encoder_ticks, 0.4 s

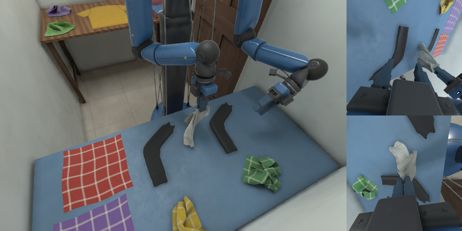R joints -27 -10 126 -5 -107 111, 361 -92 923, 17 -1 -99, -98 -8 -17, 6. L joints 9 5 98 44 -108 0, 452 128 913, -4 -67 -74, -4 -74 67, 51. Torso joints 739. Base. Camera 718 -380 1444, -55 25 -79, 39 92 2
1737,1930,3481,1990,831,3307,6,2153,2103,3160,2544,823,2043,51,739,0,0,2048

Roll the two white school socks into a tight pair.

1724,1927,3499,1974,838,3318,7,2157,2111,3127,2579,808,2116,48,739,0,0,2048
